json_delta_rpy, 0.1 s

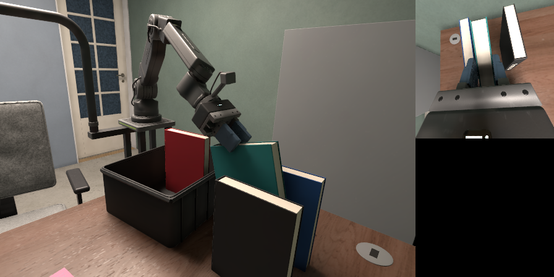R 637 -149 269, 82 4 -57, 5 -100 0, 31. Camera 945 -549 425, -68 68 -29, 70 71 3

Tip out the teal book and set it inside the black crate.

{"arm": {"position": {"x": -10.2, "y": -0.5, "z": 20.3}, "grip": 0.22}}
